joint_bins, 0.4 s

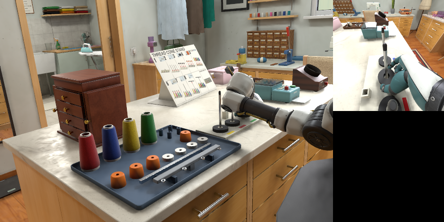R joints 27 35 74 -16 -87 124, 487 -633 40, 48 -33 -81, -56 -83 0, 35, tips 16 13 124, 15 80 125, 6 45 63, -10 42 56, -22 42 51. Torso joints 339. Base. Camera 65 473 416, 56 -77 -29, -82 -57 -7

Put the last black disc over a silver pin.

127 126 123 126 133 131 52 128 128 128 128 128 128 128 128 128 128 128 128 128 128 128 128 128 128 128
